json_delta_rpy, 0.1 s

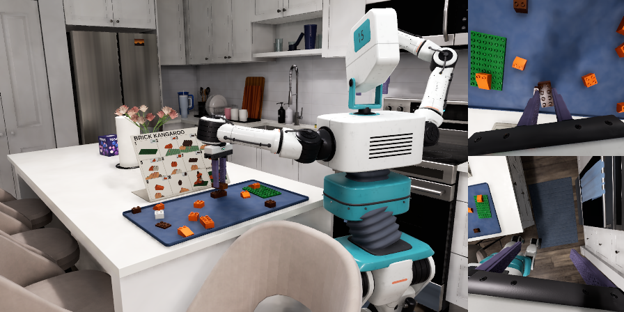R 355 -261 423, 0 0 -100, 0 -100 0, 128. L 459 410 65, 0 1 -100, -53 85 1, 30. Base. Camera -1009 858 527, 92 -32 -22, -34 -94 -2

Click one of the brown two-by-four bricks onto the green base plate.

{"left": {"position": {"x": -0.9, "y": -23.3, "z": 0.3}, "rotation": {"roll": 0.2, "pitch": -0.1, "yaw": -2.5}, "grip": 0.00}}
